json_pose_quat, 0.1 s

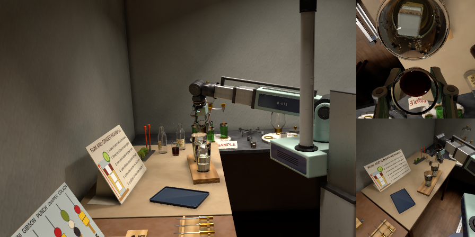R 513 407 183, 16 -13 -98, 63 78 0, 44. Base. Camera -1237 1023 614, 95 -26 -20, -28 -96 -6
{"arm": {"position": [0.513, 0.407, 0.183], "rotation": [0.099, 0.333, 0.937, -0.034], "gripper": 0.044}, "base": [0.000, 0.000, 0.000]}

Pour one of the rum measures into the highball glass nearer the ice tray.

{"arm": {"position": [0.514, 0.406, 0.181], "rotation": [0.166, 0.329, 0.928, -0.060], "gripper": 0.031}}
